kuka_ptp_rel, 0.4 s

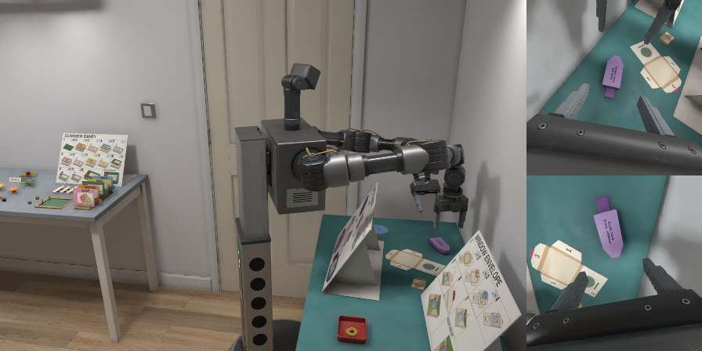R joints 100 15 -115 70 -72 16 59, 623 -187 125, 0 0 -100, 100 -5 0, 90. L joints 76 10 -74 57 -64 15 43, 630 -38 130, -3 -70 -71, -100 4 0, 80. Torso joints 732. Base. Camera -317 -1623 942, 14 93 -35, 99 -16 -3

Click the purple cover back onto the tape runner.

END
